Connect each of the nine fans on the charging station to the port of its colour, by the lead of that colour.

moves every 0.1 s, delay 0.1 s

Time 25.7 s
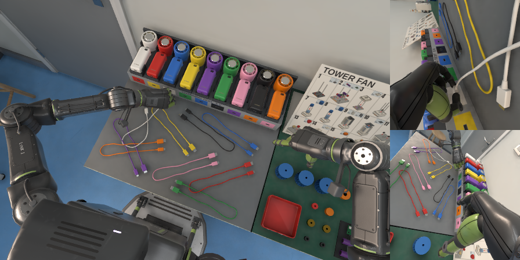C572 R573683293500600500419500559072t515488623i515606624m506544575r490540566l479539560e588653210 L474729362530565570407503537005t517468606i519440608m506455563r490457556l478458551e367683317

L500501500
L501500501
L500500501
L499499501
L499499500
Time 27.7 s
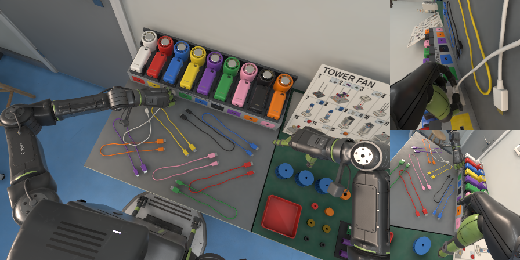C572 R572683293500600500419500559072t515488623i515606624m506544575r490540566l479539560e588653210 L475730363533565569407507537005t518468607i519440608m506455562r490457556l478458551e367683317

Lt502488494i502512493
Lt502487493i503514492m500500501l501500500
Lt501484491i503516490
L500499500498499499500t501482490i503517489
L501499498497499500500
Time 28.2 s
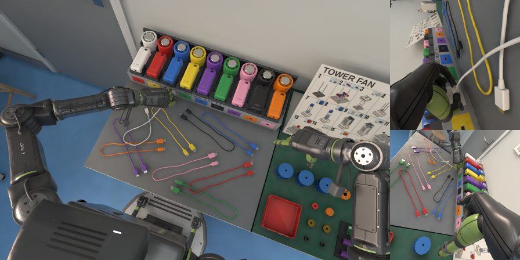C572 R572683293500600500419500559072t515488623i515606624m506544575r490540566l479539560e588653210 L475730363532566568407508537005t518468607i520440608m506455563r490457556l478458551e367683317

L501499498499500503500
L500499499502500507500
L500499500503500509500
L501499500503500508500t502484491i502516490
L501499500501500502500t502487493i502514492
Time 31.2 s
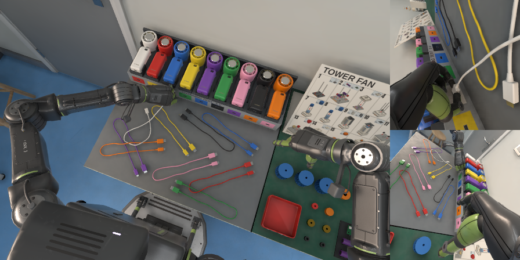C572 R572683293500600500419500559072t515488623i515606624m506544575r490540566l479539560e588653210 L475730365525570567407497537005t519468607i518440608m506455563r490457556l478458550e372681320

hold
L500498504
hold
hold
L500499502
L500499501t500483490i503517489
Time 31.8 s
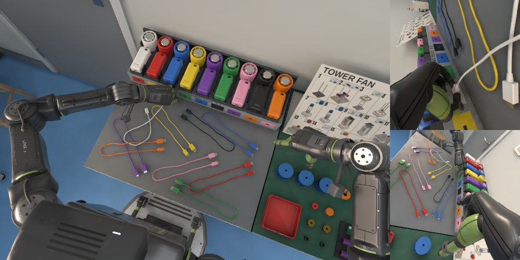C572 R572682293500600500419500559072t515488623i515606624m506544575r490540566l479539560e588653210 L475730365526570567407499537005t519468607i518440608m506455563r490457556l478458550e371681320

L500499500t500494497i501506497
Lt500501500i500499500
Lt500503500i499497500
Lt500506501i499495500
hold
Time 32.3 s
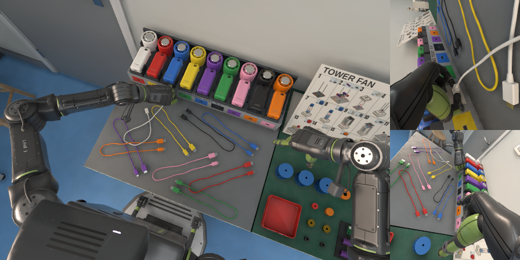C572 R572683293500600500419500559072t515488623i515606624m506544575r490540566l479539560e588653210 L476730365526570567407499537010t519471607i518437608m506455563r490457556l478458550e371681320

Lt500501500
hold
L499500500500499500500
L498501496503498498500
L497503493506498497500
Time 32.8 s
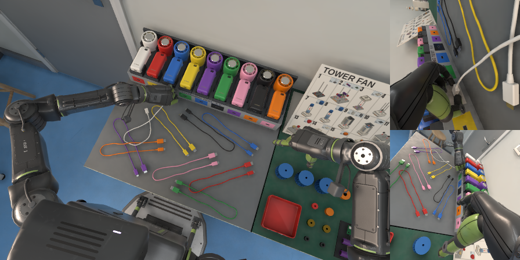C572 R573683293500600500419500559072t515488623i515606624m506544575r490540566l479539560e588653210 L476731365526568569407500536012t519472607i518435608m506455563r490457556l478458550e371683319

L497502494t499500500i500499500m500501503r500502502l500502502
Lm500502507r500501504l500501503
L499498499501500499500t499500500m500502507r500502507l501502506
L499499500t499494500i501506500m500501508r500502508l501502507
Li500506500
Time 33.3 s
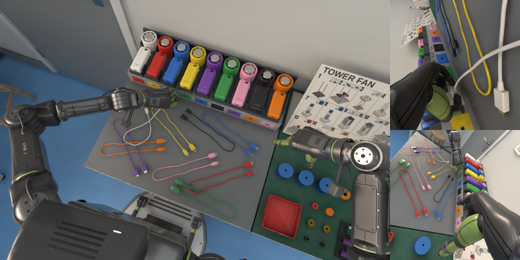C572 R572683293500600500419500559072t515488623i515606624m506544575r490540566l479539560e588653210 L475731364527564572406500535009t518471607i518436608m506457571r490460563l479460557e369685317

Li500506500
Lt500502499i500501499l500500501
Lt501494496i502509495m500499499r500499499l500500499
Lt501485491i503516489m500500497r500500497l500500498
Lt502479488i504520487m500500497l501500497
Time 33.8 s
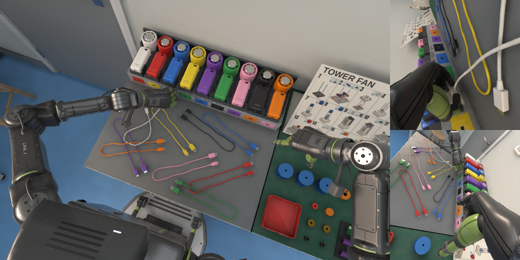C572 R572683293500600500419500559072t515488623i515606624m506544575r490540566l479539560e588653210 L475731364527564572406501535005t518468606i520440608m506456572r490460564l479461558e369685317

Lm500500497r500500497
Lt502478487i502521486m500500497r500500497l501499497
Lm500500497r500500497
Li504522485m500500497r500500497l500499498
L500498500499500500500t503477485i505523483m500500497r500499497l500500498
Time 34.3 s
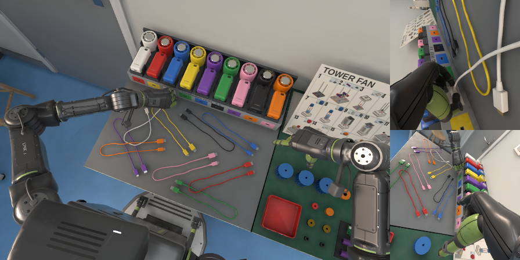C572 R572683293500600500419500559072t515488623i515606624m506544575r490540566l479539560e588653210 L475731364527564572406500535004t518467607i518440609m506457567r490460560l479460554e369685317

L500498500496500500500
L500497500494500500500t503476484m500500497r500499498l500499498
L499498501497500502500
L499499502500500505500
L499499503i505524482m500499499r499499499l500499499
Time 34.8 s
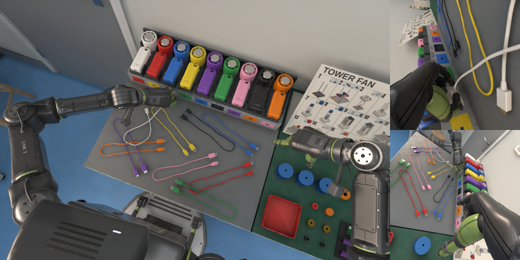C572 R572683293500600500419500559072t515488623i515606624m506544575r490540566l479539560e588653210 L475731364525569568406499535004t518467607i518440609m506457564r490459557l479459552e370682319

L499499504500499500500
L499499506
L500499507501500501500r500498499
L500499507501500502500
L499499507501500502500
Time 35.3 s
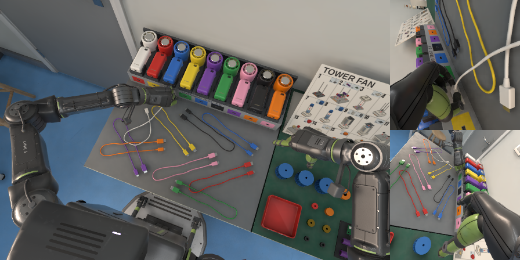C572 R572683293500600500419500559072t515488623i515606624m506544575r490540566l479539560e588653210 L475731365523569568406497535004t520467607i519440609m506456563r490457556l478458551e372682319

L499499507501500499500
L497499507500499497500t500479488m500499500
L497498506
L498498505
hold
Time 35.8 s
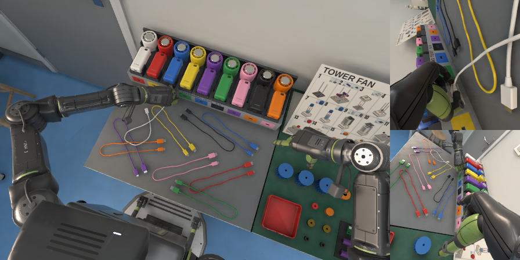C572 R573683293500600500419500559072t515488623i515606624m506544575r490540566l479539560e588653210 L476731365525569568406499535002t521465605i519440608m506455563r490457556l478458551e372682319

hold
hold
L499499502t498483491i504522485
L500499501t499488494i503516490
L500499500t500496498i501506497
Lt500501500i500499500
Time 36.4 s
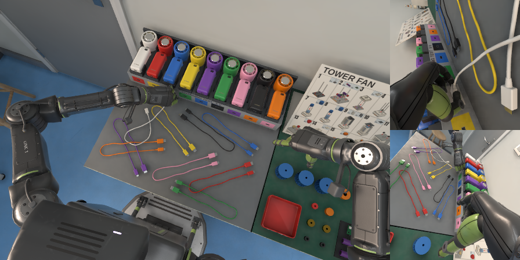C572 R572683293500600500419500559072t515488623i515606624m506544575r490540566l479539560e588653210 L476731365524569568406499535003t521466605i518440608m506455563r490457556l478458551e372683319

L499498501t500503500i500497500
Lt500505500i500495500
Lt497508502i499493499m500501505r500502504l500502504
Lt497505501i499495499m500500506r500501503
Lt497502501i499498500m500500506r500502507l501502507
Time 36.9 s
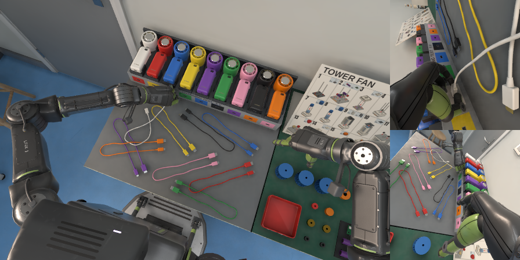C572 R572683293500600500419500559072t515488623i515606624m506544575r490540566l479539560e588653210 L476731365524569568406499535013t520473606i518433608m506455566r490458558l478460553e372683319

Lm500500505r500501504l501501506
L499500499m500501505r500500504l501500507
L499500498m500501504r500500502l500500505
L497499495r500500502l500499504
L496499492499500499500
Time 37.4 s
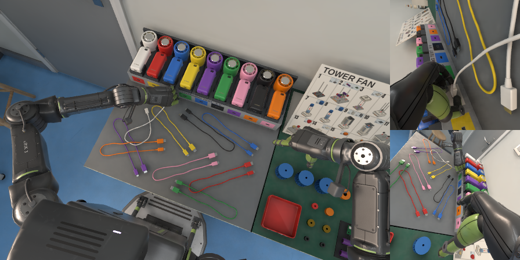C572 R572683293500600500419500559072t515488623i515606624m506544575r490540566l479539560e588653210 L476731365525569568406499535014t518473606i517432608m506456574r490459564l479461562e371683319

L495499489r500501501l500500499
L494499489500500499500r500501501
L496499493l500500498
Ll500500498
L499499499
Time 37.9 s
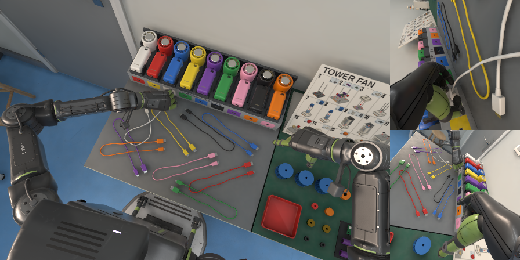C572 R572683293500600500419500559072t515488623i515606624m506544575r490540566l479539560e588653210 L474731360526569568406500535014t518473606i517432608m506456574r490460566l479461560e368684317

Lt499498500i500502499
L499500499t500494498i501506497m500500498r500500498l500500498
Lt500498499i501503499m499500500r499500500l501500500
Lt501494498i501506498m500500498r500500498l501500498
Lt500501501i500500501m500500501r500500501l500500501
Lt500496499i500505499m500500499r500499499l500500499
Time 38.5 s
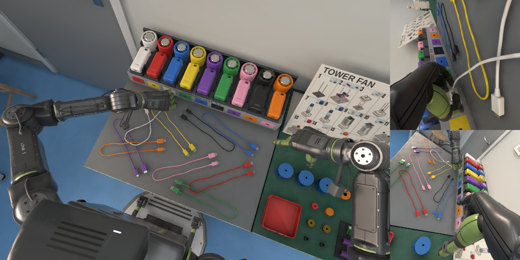C572 R572683293500600500419500559072t515488623i515606624m506544575r490540566l479539560e588653210 L474731360526569568406500535005t518468605i518438606m506456572r490460565l479461558e368684317

Lt500499502i500503502m500500502r500500502l500500501
Lt500497501r500500501
Lt500498501i500503501
Lt500497500i501505500
Lt500497500i501505500
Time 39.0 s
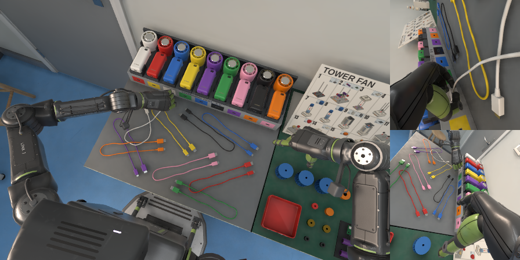C572 R572683293500600500419500559072t515488623i515606624m506544575r490540566l479539560e588653210 L474731360526569568406500535000t518465606i518442608m506457574r490460566l479461559e368684317

Lt500497500i501505500
Li499500500
Lt499500500
Lt500498497i500505497m500500499r500500499l500500499
Lt501494496i502509496m500500497r500500497l501500497
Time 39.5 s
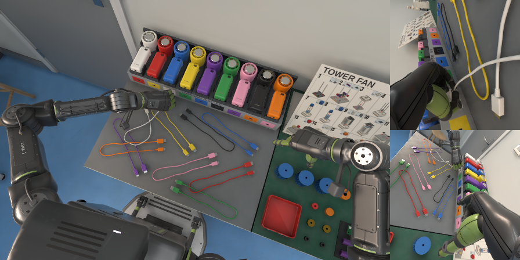C572 R572683293500600500419500559072t515488623i515606624m506544575r490540566l479539560e588653210 L474731360526569568406500535000t517463606i519445608m506457574r490460566l479461559e368684317

L499499502t501496497i501507497
L500498504t501495498i501506497m500500497r500500497l501499497
L501498506m500500497r500500497l501500498
L502498508t500493497i501507497m500500497l500500498
L502498511t500492497i501508497m500500497r500500497l500500498
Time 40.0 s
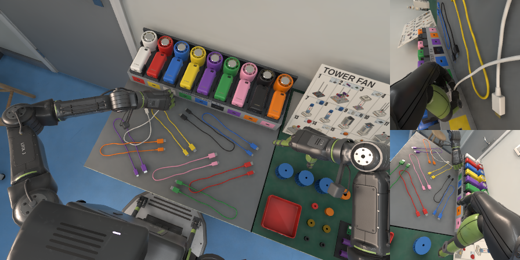C572 R572682293500600500419500559072t515488623i515606624m506544575r490540566l479539560e588653210 L474731361526569568406500535000t518463605i519448606m506456569r490460561l479461555e369683317

L502498513t501491496i502509496m500500497l500500498
L502499512t501490496i502510495m500500497r500499497l500499498
L500500512t501488495i502510495m500500497l500499498
L500500513i502511495m500500497
Lm500499498r500499499l500499499
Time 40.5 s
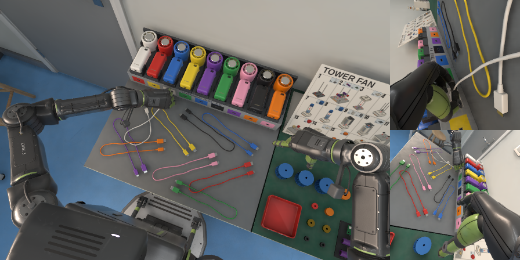C572 R572682292500600500419500559072t515488623i515606624m506544575r490540566l479539560e588653210 L474731362526569567407501536000t519463604i520448606m506456564r490459557l478459552e370683318

L501500513l500499499
hold
Lm500499499r499499499
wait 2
L500499506t501484492i503515491r500499500
L499499500t502483492
L500499499t501489495i502509495m500501503r500500502l500501501
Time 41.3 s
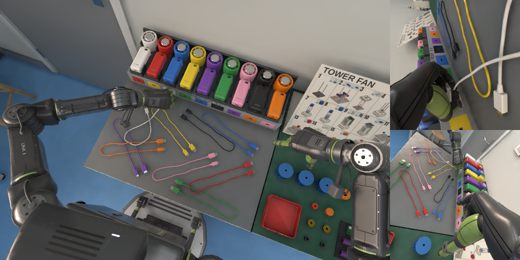C572 R572683293500600500419500559072t515488623i515606624m506544575r490540566l479539560e588653210 L474731362526569568406500535000t518462604i519449606m506455562r490457556l478458551e369684318

L500499499t500500501i500496499m500502507r500501504l500501503
Lt499508503i498487501m500500507r500501506l501503506
Lt499510504i498486502m500500504r500501504l501502507
Lt499511503i498489502m500500502
Lt499507501i500496501m500500502r500500502
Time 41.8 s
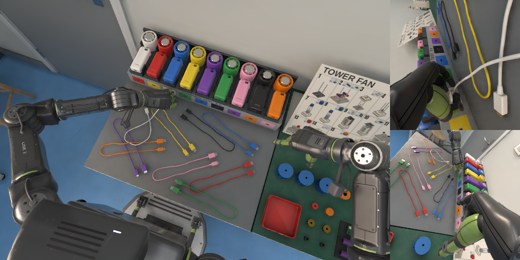C572 R573683293500600500419500559072t515488623i515606624m506544575r490540566l479539560e588653210 L475731362525569568406500535011t518472608i517434608m507456570r490459562l479461558e369684318

Lt500501499i500499500m500501505r500500502
Lt500498499i500501500r500500502
Lt500498499r500500502
hold
Lr500501501
L499499500r500501501
L500498503501500499500
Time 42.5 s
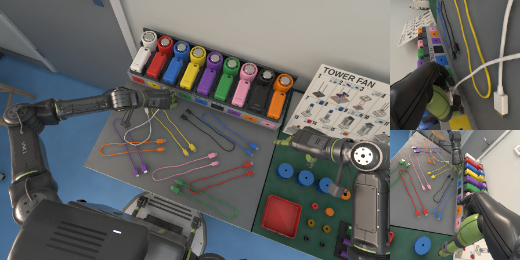C572 R572683293500600500419500559072t515488623i515606624m506544575r490540566l479539560e588653210 L474731362526569568406500535011t517472607i517434608m507457575r490459566l479461559e369684318

L500498506503500499500
L500498507504500499500
L500498506503500499500
L500498503502500499500
hold
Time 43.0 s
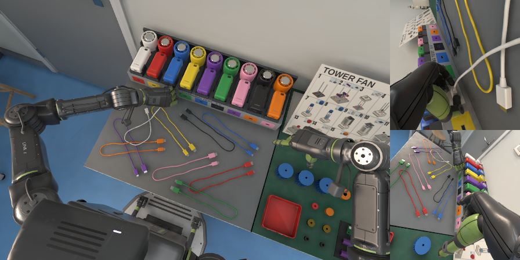C572 R572683293500600500419500559072t515488623i515606624m506544575r490540566l479539560e588653210 L475731365527565571406500535011t517472606i517434608m507457575r490460566l479461559e370684318

hold
Lt500495500i500505500
hold
Li501505500
Lt500503500i501505500
